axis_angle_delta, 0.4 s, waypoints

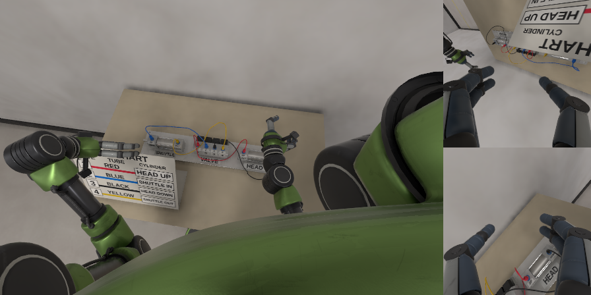R 357 -352 1154, 53 -70 -48, -84 -37 -40, 75, tips 0 -47 145, 12 45 146, -12 45 147. L 428 179 1225, 7 -72 -69, 62 57 -53, 74, tips 0 46 146, 12 -46 146, -12 -45 146. Base. Head -19 67. Camera 87 -19 1823, 38 -13 -92, -32 -95 0

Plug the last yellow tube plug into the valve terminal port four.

done
